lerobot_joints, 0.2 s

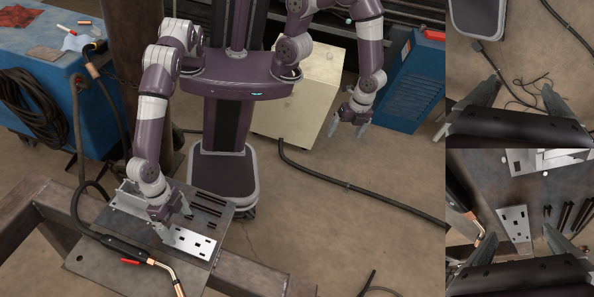R joints 9 59 18 58 36 43 -103, 615 -182 740, 19 37 -91, -93 37 -5, 94. L joints 42 -3 50 104 0 30 -42, 281 385 823, 0 0 -100, 0 100 0, 94. Torso joints 599. Base. Camera 1018 -122 1528, -67 7 -74, 2 100 8
{"right_j1.pos": 8.6, "right_j2.pos": 58.7, "right_j3.pos": 17.7, "right_j4.pos": 57.9, "right_j5.pos": 35.9, "right_j6.pos": 42.9, "right_j7.pos": -103.3, "right_grip.pos": 100, "left_j1.pos": 41.8, "left_j2.pos": -3.2, "left_j3.pos": 49.8, "left_j4.pos": 103.6, "left_j5.pos": 0.1, "left_j6.pos": 29.9, "left_j7.pos": -41.9, "left_grip.pos": 100, "t1.pos": 599.0, "forward.pos": 0.0, "left.pos": 0.0, "turn_left.pos": 0.0}

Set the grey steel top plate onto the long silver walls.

{"right_j1.pos": 8.6, "right_j2.pos": 58.6, "right_j3.pos": 17.8, "right_j4.pos": 58.0, "right_j5.pos": 35.9, "right_j6.pos": 42.8, "right_j7.pos": -103.3, "right_grip.pos": 100, "left_j1.pos": 41.8, "left_j2.pos": -3.2, "left_j3.pos": 49.8, "left_j4.pos": 103.6, "left_j5.pos": 0.1, "left_j6.pos": 29.9, "left_j7.pos": -41.9, "left_grip.pos": 100, "t1.pos": 599.0, "forward.pos": 0.0, "left.pos": 0.0, "turn_left.pos": 0.0}
